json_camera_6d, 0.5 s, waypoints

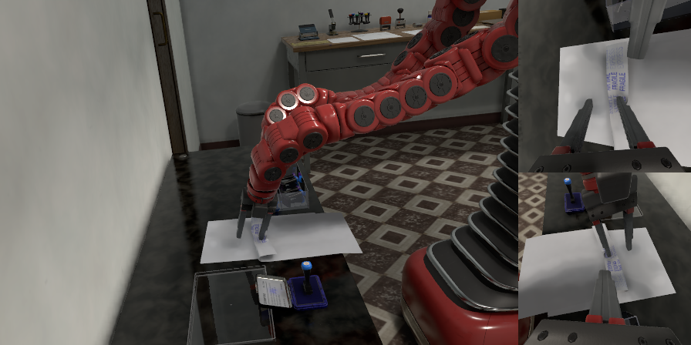R 26 81 1215, -7 95 -29, -97 0 23, 0. L -21 154 1160, -18 75 63, 98 10 16, 45. Camera 1075, -9 -92 -37
{"right": {"position": [0.026, 0.081, 1.215], "rotation": [-0.225, -0.299, -0.928, -0.972, 0.003, 0.235], "gripper": 0.000}, "left": {"position": [-0.021, 0.154, 1.160], "rotation": [-0.055, -0.650, 0.758, 0.982, 0.101, 0.158], "gripper": 0.045}}

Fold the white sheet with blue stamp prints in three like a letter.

{"right": {"position": [0.090, 0.074, 1.221], "rotation": [-0.225, -0.298, -0.928, -0.972, 0.003, 0.235], "gripper": 0.000}, "left": {"position": [-0.021, 0.151, 1.159], "rotation": [-0.054, -0.650, 0.758, 0.982, 0.105, 0.159], "gripper": 0.045}}
